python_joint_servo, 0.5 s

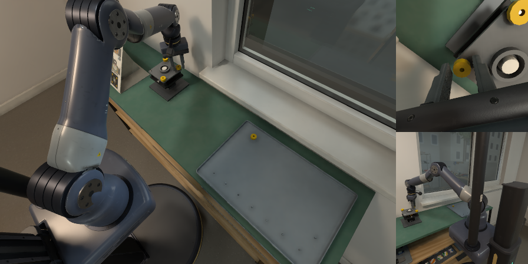R joints -27 62 47 0 70 147, 610 279 123, 0 0 -100, -86 51 0, 33. Torso joints 557. Base. Camera 208 -304 691, 32 40 -86, 70 -71 -7
arm.servo_j([-0.471, 1.088, 0.822, -0.005, 1.230, 2.573])
arm.gripper.move(0.033)
torso.move(0.557)
base.move(0.000, 0.000, 0.000)

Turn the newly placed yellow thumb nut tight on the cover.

arm.servo_j([-0.470, 1.091, 0.817, -0.006, 1.232, 1.724])
arm.gripper.move(0.030)
